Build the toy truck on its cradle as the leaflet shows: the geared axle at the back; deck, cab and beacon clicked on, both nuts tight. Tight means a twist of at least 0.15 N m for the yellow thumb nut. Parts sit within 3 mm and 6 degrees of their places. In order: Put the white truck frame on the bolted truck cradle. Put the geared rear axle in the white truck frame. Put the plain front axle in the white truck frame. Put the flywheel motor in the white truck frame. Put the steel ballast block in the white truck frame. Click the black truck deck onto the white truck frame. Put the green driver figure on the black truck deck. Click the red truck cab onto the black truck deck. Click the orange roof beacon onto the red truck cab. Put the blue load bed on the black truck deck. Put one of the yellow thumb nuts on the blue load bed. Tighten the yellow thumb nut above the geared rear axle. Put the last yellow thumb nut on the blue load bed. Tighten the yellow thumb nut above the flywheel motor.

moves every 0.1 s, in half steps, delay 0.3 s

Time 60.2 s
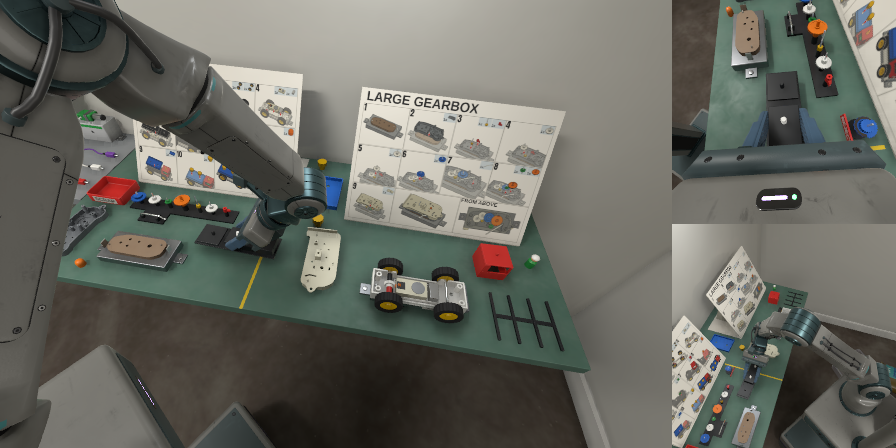C548 R451626353432571516523500597043e446517309

R552462503500560500500e497458459
R556464501500562500500e497458456
R557470500500562500500e496462458
R557476500500562500500e493466461
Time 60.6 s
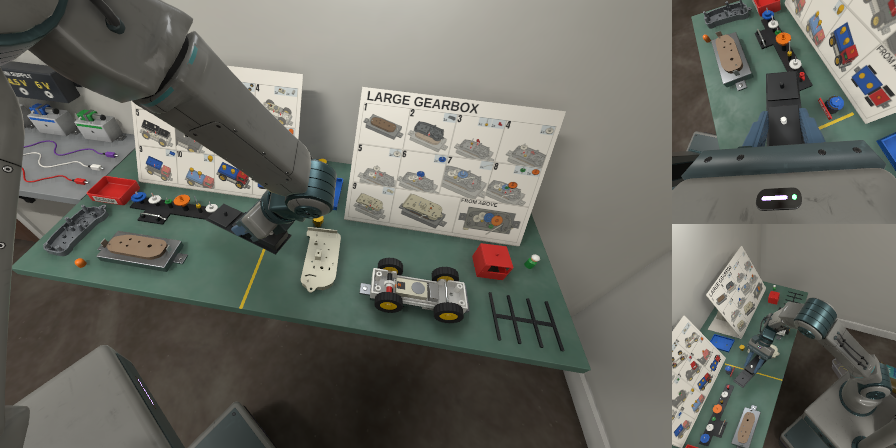C548 R459617354440571536551500586043e447509302

R560482500500562500500e491472464
R561486498500562500500e490476468
R561492495500562500500e486480473
R561496495500564500500e482484480
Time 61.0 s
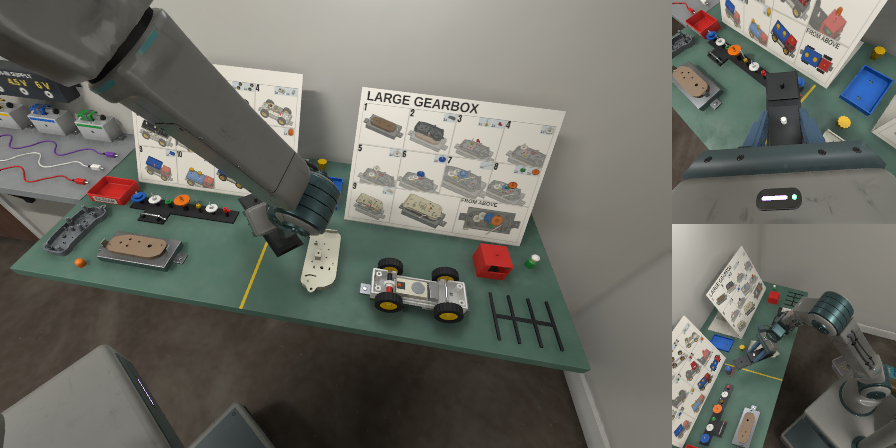C548 R471611354462571559584500554043e446500293

R562498494500564497500
R560498492498562499500
R560500492500562500500
R562500491500564500500
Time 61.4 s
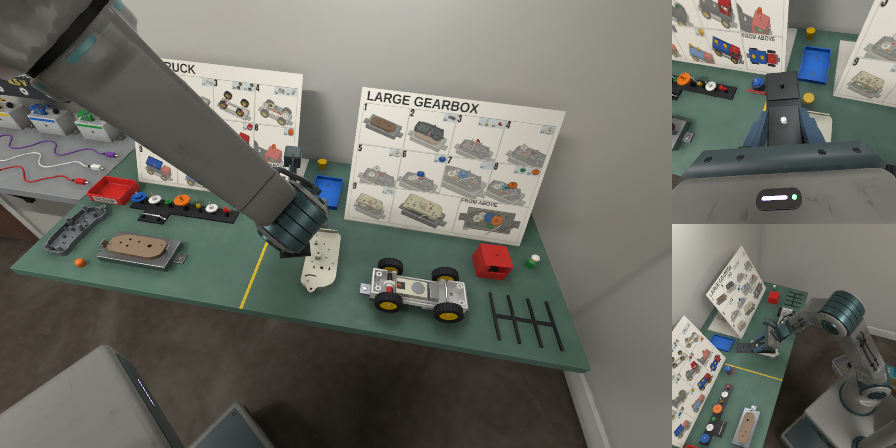C548 R484609353493571570600501509043e443496288

R560502490500564497500
R560502490500562497500
R559504488498562499500
R560506487500562500500
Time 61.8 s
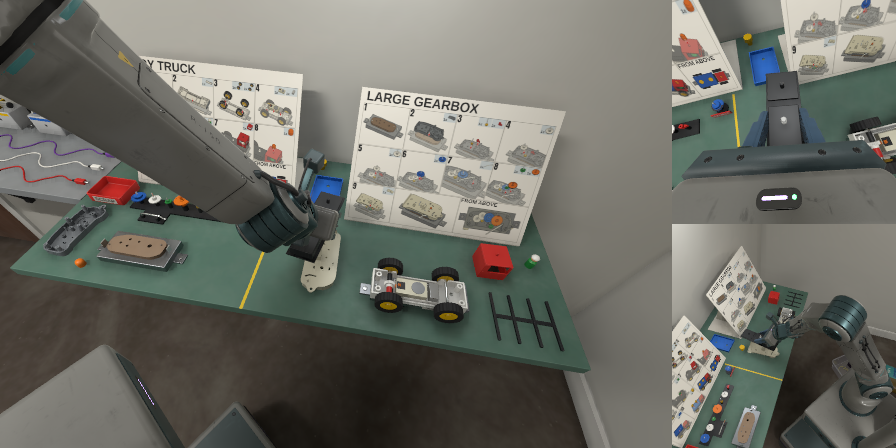C548 R499609351529572563590501457043e436497288

R560506487501562498500
R557508487500564497500
R555510486498564499500
R554512487498562499500
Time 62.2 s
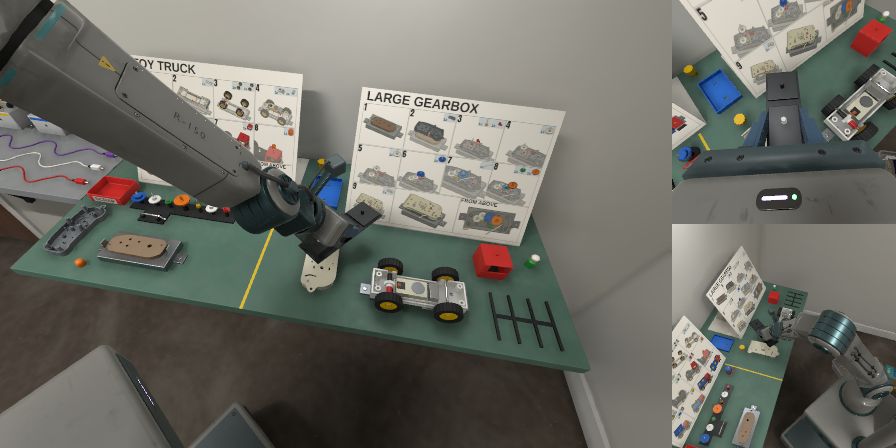C548 R510610348552572547566501425043e430501292

R554514484498560499500
R548514485498558499500
R540512486501550498500
R533512488501540498500
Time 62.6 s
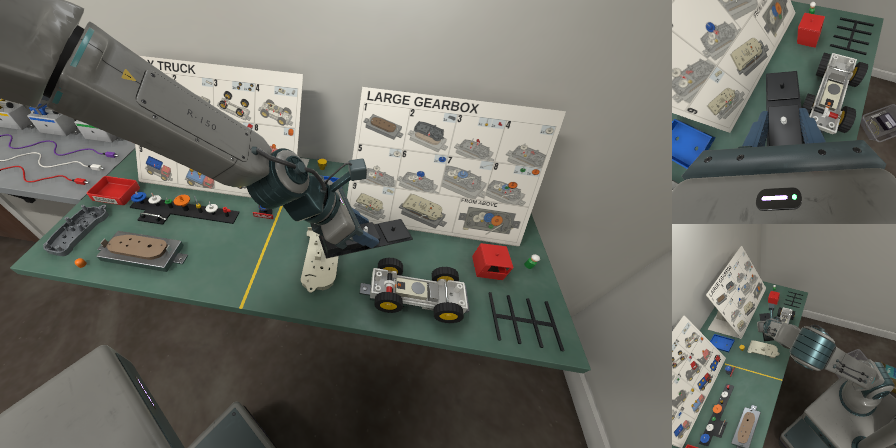C548 R524614344568572514519500402043e423515305

R522508492500528500500
R514504496500516500500
R507502498500508500500
hold
